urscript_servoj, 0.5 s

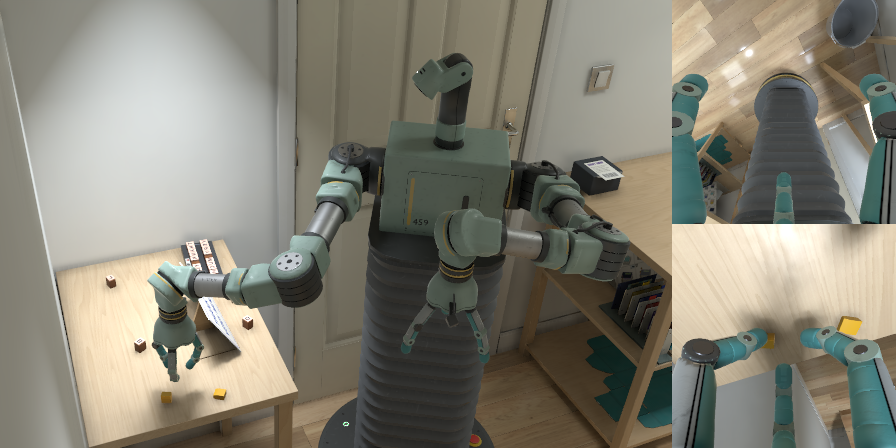R joints 83 5 105 95 73 91 -17, 381 -550 82, 2 0 -100, 38 93 0, 37, tips 0 -27 147, 23 13 147, -23 13 147. L joints 103 14 -80 89 -124 129 -29, 486 20 358, 0 0 -100, 50 -87 0, 142, tips 0 82 147, 71 -41 147, -71 -41 147. Torso joints 419. Base. Camera 1628 -70 1361, -82 -9 -56, -13 99 4
servoj([1.4473, 0.0921, 1.8376, 1.6499, 1.2736, 1.5824, -0.2909]) # right
rq_move(189) # right
set_thumb([0.000, -0.027, 0.147]) # right
set_index([0.023, 0.013, 0.147]) # right
set_middle([-0.023, 0.013, 0.147]) # right
servoj([1.7941, 0.2492, -1.4006, 1.5497, -2.1632, 2.2501, -0.5115]) # left
rq_move(0) # left
set_thumb([0.000, 0.082, 0.147]) # left
set_index([0.071, -0.041, 0.147]) # left
set_middle([-0.071, -0.041, 0.147]) # left
set_torso([0.419])
set_base([0.000, 0.000, 0.0000])

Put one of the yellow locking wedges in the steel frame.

servoj([1.3706, 0.1479, 1.8194, 1.4039, 1.2998, 1.5826, -0.1154]) # right
rq_move(188) # right
set_thumb([0.000, -0.026, 0.147]) # right
set_middle([-0.023, 0.014, 0.147]) # right
servoj([1.7942, 0.2511, -1.4003, 1.5514, -2.1625, 2.2505, -0.5116]) # left
set_base([0.000, 0.000, -0.0002])
